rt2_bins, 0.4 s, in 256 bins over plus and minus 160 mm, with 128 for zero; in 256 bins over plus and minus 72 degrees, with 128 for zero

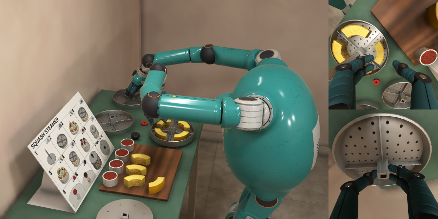R 712 -290 43, 44 -7 -89, 19 98 1, 20, tips 0 -19 145, 12 18 146, -12 18 146. L 444 20 114, -1 1 -100, 59 81 0, 41, tips 0 30 145, 12 -29 146, -12 -29 146. Base. Camera -160 1551 1097, 31 -82 -49, -93 -36 2

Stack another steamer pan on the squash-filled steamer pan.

0 128 128 128 128 128 128 245 128 128 128 128 128 128 128 128 128 106 127 157 128 128 128 206 128 124 127 128 131 128 128 131 128 128 128 128
